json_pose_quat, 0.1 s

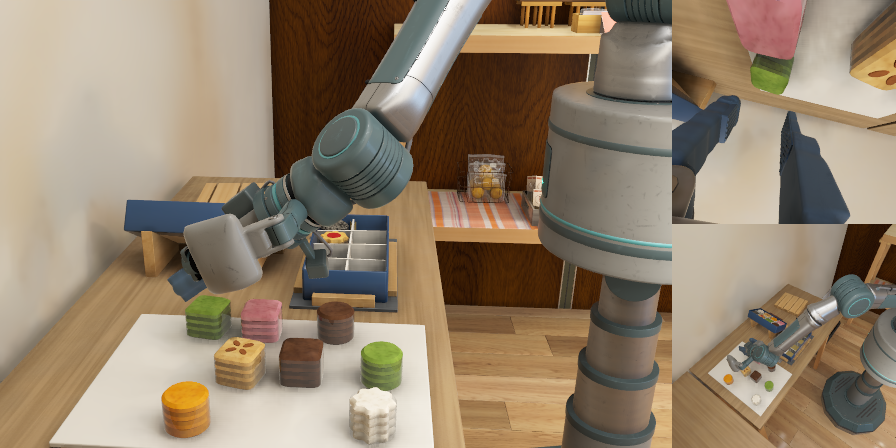R 468 681 83, 77 15 -61, -19 98 -1, 53. Base. Camera 39 1263 416, 37 -86 -35, -92 -39 0
{"arm": {"position": [0.468, 0.681, 0.083], "rotation": [0.437, -0.088, 0.894, 0.039], "gripper": 0.053}, "base": [0.000, 0.000, 0.000]}

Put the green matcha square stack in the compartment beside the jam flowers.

{"arm": {"position": [0.468, 0.675, 0.073], "rotation": [0.437, -0.077, 0.896, 0.033]}}
